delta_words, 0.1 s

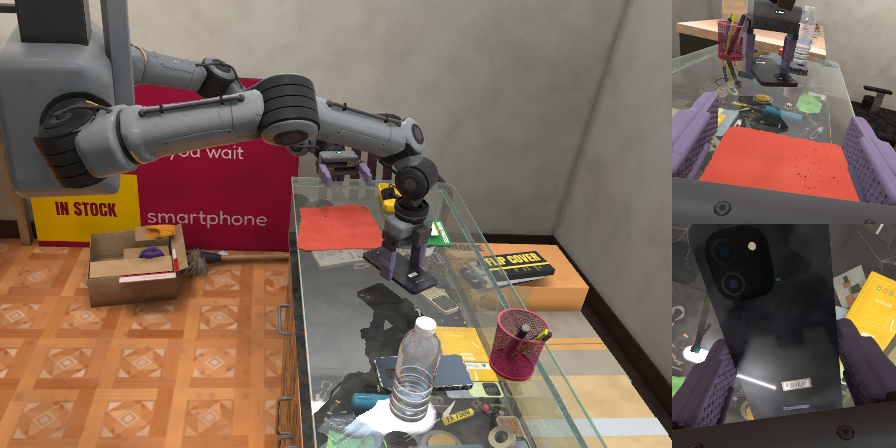R 204 703 1061, 0 100 0, 79 0 62, 75. L 92 656 1362, 26 0 -96, -96 1 -26, 94. Base. Camera 1723, 5 50 87, 100 -9 0

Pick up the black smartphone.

R left 7 up 10 away 16 cw 22 close 6 L right 0 B500500500
